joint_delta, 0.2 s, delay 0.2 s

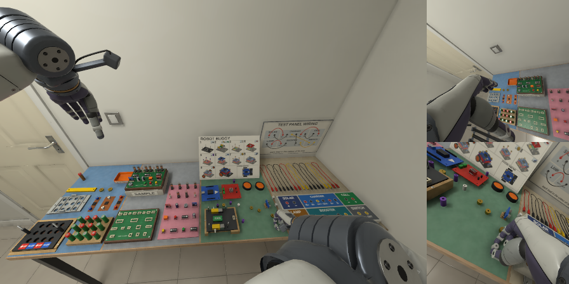R joints -56 31 26 101 39 -22 24, 205 -526 17, 8 12 -99, 84 -55 0, 2, tips 15 36 125, 15 61 125, 6 43 74, -10 40 66, -21 40 59. L joints 107 12 -74 78 68 -96 61, 613 -7 589, 0 0 -100, -100 0 0, 96, tips 15 12 123, 21 -106 124, 4 -106 125, -13 -107 122, -28 -104 102. Torso joints 859. Base. Camera 120 -53 788, 65 -50 -57, -61 -80 0

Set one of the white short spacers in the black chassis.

R499490517534486467510499t501505499i501495499m500500495r500500496l500500497 L500501500500500500500500 B500500500
